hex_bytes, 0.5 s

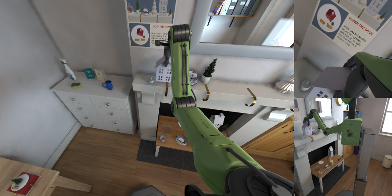R 113 281 600, -1 98 20, 6 -20 98, 62, tips 15 10 125, 21 93 127, 4 82 126, -13 86 122. Base. Head -14 45. Camera 1217, 0 70 71, 100 0 0

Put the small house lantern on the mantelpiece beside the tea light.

73EB0393690A7F6858822800800800800800800800800800800800800800800800800800
